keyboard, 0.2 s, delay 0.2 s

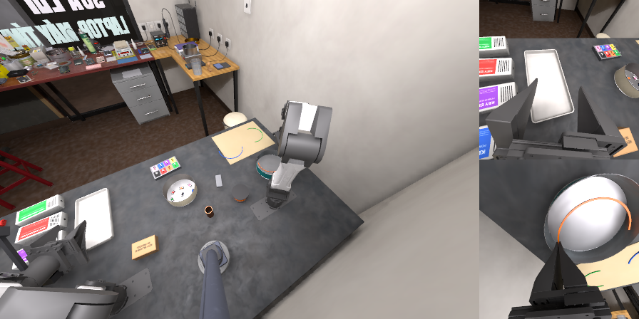R 206 587 465, 1 99 10, -99 2 -16, 1. L -525 517 137, -13 55 82, 98 -2 17, 75. Camera 638, 0 79 61, 100 0 0

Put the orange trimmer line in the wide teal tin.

R> f7 x1
